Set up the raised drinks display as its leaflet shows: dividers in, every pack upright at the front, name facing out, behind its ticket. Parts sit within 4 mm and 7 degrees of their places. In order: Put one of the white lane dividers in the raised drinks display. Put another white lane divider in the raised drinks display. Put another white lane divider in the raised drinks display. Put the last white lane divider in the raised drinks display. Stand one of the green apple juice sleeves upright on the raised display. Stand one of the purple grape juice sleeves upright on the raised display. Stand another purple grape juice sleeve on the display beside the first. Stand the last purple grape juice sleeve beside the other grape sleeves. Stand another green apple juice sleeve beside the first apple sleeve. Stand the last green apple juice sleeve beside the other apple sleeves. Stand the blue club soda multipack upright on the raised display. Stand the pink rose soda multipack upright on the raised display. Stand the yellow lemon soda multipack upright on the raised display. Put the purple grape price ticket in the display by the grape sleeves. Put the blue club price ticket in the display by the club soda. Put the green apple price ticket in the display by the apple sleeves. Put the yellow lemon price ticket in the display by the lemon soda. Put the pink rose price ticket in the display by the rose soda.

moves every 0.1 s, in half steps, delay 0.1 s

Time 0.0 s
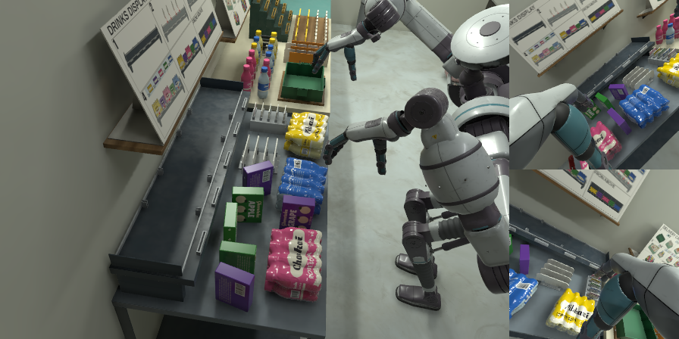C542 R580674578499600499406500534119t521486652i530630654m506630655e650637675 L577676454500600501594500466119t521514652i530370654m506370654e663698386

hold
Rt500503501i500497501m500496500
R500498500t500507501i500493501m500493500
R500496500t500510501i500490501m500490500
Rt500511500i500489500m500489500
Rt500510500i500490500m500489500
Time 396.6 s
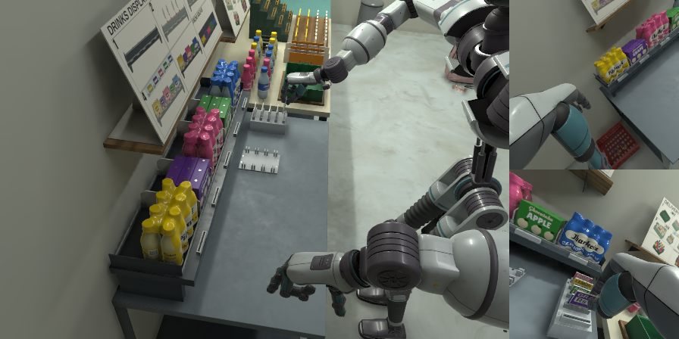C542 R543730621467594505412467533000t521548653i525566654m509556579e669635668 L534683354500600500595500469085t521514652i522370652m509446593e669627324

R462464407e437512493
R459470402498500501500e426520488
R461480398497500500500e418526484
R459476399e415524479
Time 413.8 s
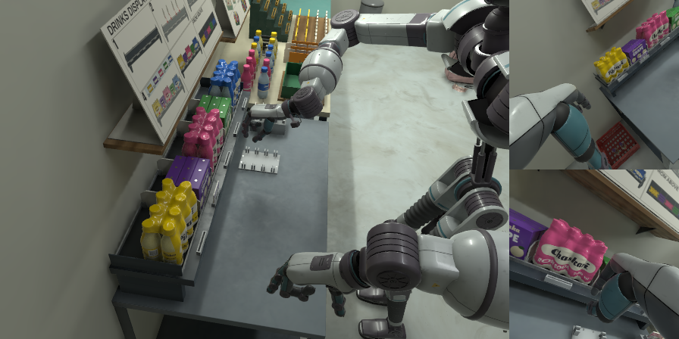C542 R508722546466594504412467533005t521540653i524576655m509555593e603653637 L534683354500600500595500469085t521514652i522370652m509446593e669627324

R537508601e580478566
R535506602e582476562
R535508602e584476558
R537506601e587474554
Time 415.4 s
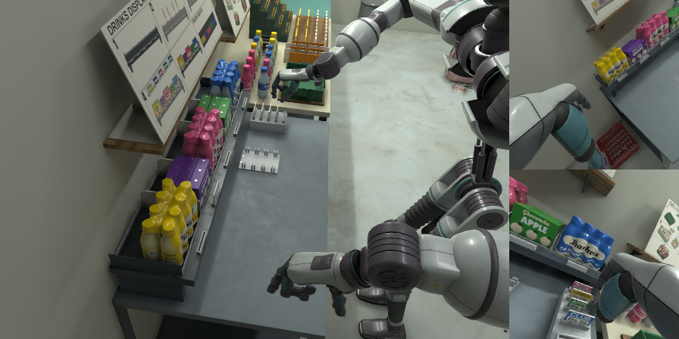C542 R536732626467594504411467533005t521540653i524576655m509555593e665636667 L534683354500600500595500469085t521514652i522370652m509446593e669627325

R498524501
hold
hold
hold
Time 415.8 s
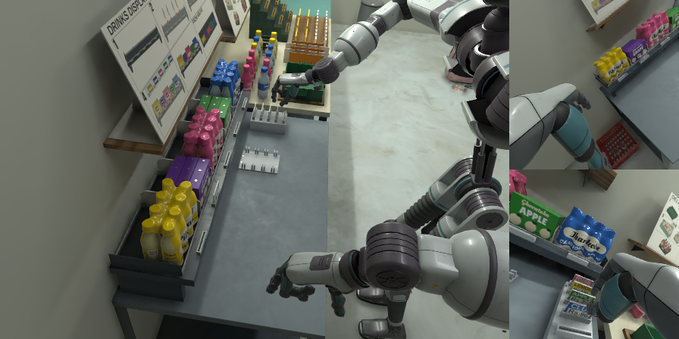C542 R536736626467594505411467533005t521540653i524576655m509555593e664637667 L534683354500600500595500469085t521514652i522370652m509446593e669627325

hold
hold
hold
hold
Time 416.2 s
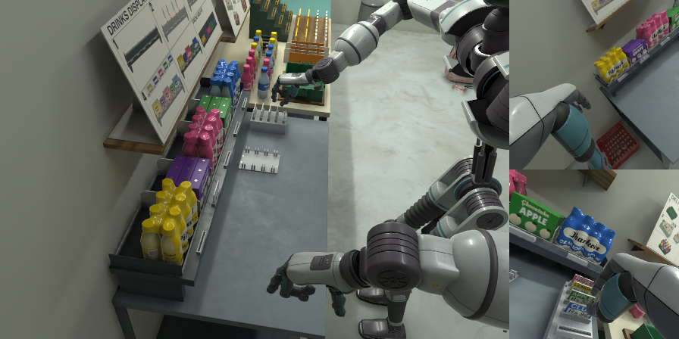C542 R536736626467594505411467533005t521540653i524576655m509555593e663637667 L534683354500600500595500469085t521514652i522370652m509446593e669627324

hold
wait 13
R500512497
R500526497
R499532498
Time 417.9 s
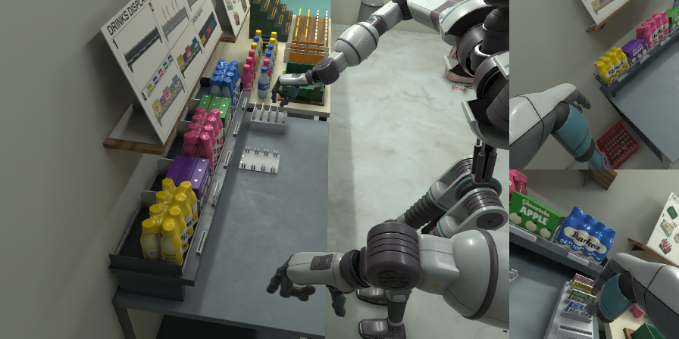C542 R536739626467594505411467533005t521540653i524576655m509555593e662638667 L534683354500600500595500469085t521514652i522370652m509446593e669627324

R500530500
R500528500
R503524500
R500514500
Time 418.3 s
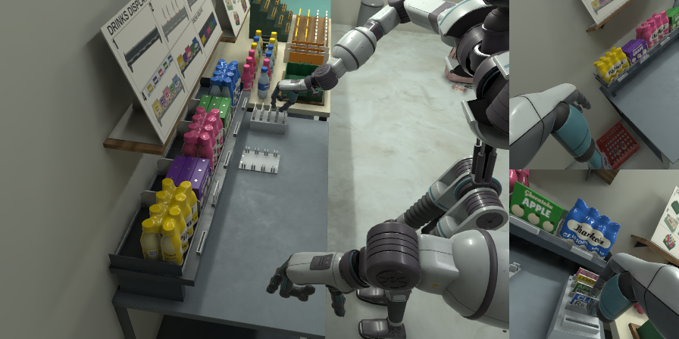C542 R536745626467594505411467533005t521540653i524576655m509555593e660641666 L534683354500600500595500469085t521514652i522370652m509446593e669627325

hold
hold
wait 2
Rt500503500i500496500
Rt500505500i500495500
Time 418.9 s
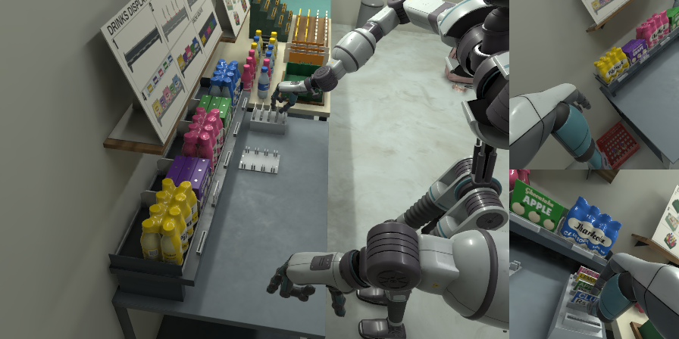C542 R536745626467594505411467533004t521540653i524575655m509555593e660641666 L534683354500600500595500469085t521514652i522370652m509446593e669627324

hold
Rt500504500i501495500
Rt500504500i501495500
Rt500504500i501495500
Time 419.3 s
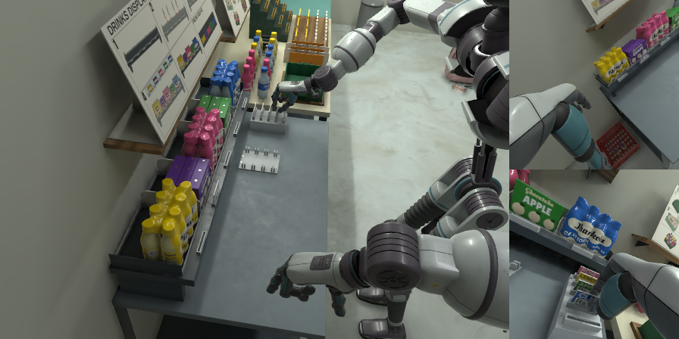C542 R536745626467594505411467533000t521546653i525569655m509555593e660641666 L534683354500600500595500469085t521514652i522370652m509446593e669627324

Rt500504500i500495500
Rt500501499i500497499
Rt501506498i501493497m500500497
Rt501510496i502489495m500499496
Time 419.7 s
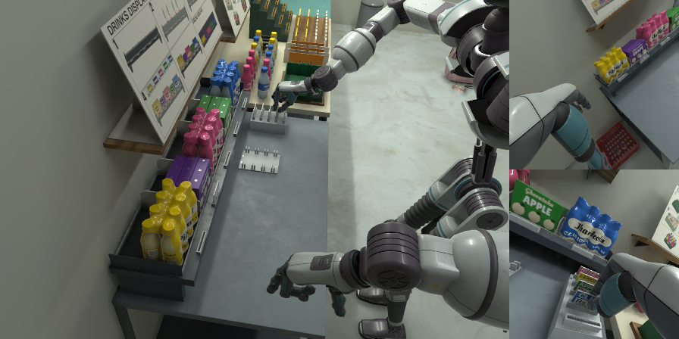C542 R536745626467594505411467533000t521546653i525566655m509555592e660641666 L534683354500600500595500469085t521514652i522370652m509446593e669627324

R500500500t501512496
Rm500500496
Rm500500496
Rm500500496
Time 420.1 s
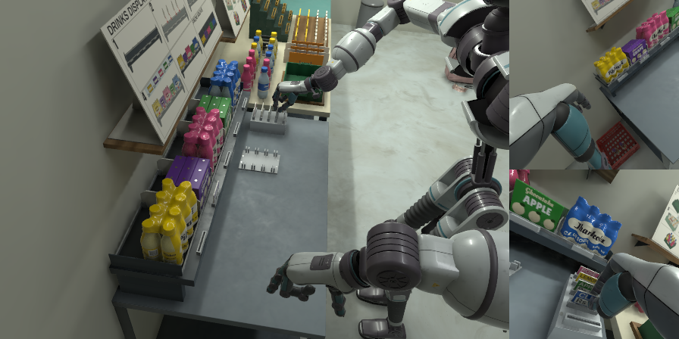C542 R537745626467594505411467533000t521548652i525566654m509554587e660641666 L534683354500600500595500469085t521514652i522370652m509446593e669627324

Rm500500496
hold
Rm500500496
hold
